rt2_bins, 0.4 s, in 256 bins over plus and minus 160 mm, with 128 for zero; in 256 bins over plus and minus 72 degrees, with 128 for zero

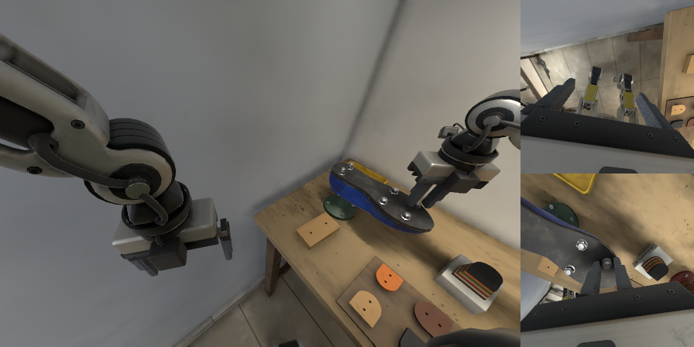R 304 -432 165, 0 -1 -100, -37 -93 1, 24. L 271 68 182, 0 0 -100, 0 -100 0, 110. Base. Camera 122 -18 491, 72 -15 -67, -21 -98 0

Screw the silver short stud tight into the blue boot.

0 128 128 128 128 128 145 255 128 128 128 128 128 128 0 128 128 128
